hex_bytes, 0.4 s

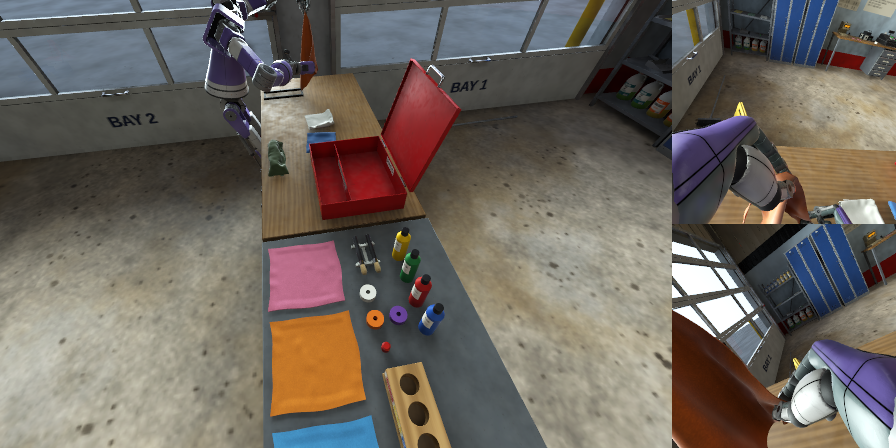R -167 680 1826, 5 39 92, 100 -3 -5, 0, tips 15 41 125, 17 51 126, 6 45 63, -11 43 56. L -185 432 1928, 5 74 -67, -92 -23 -32, 0, tips 15 -41 123, 18 -54 124, 6 -45 63, -10 -43 55. Base. Camera 1734, -1 76 64, 100 2 0

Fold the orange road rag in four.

8278296E8A6B6CE6ADFF78008008008008008008008008008008008007A57FF8027F5883866FF7800800800800800800800800800800800800800800800
